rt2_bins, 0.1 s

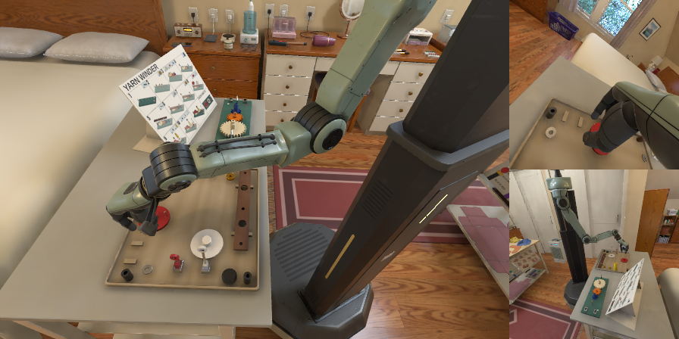R 119 608 94, 1 0 -100, 65 76 0, 17, tips 20 31 149, 21 81 150, 8 53 90, -13 48 80. Base. Camera -282 526 630, 62 -35 -70, -45 -89 5

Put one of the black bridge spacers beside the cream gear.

0 117 139 126 128 128 129 217 128 128 128 128 128 128 128 128 128 128 128 128 128 128 128
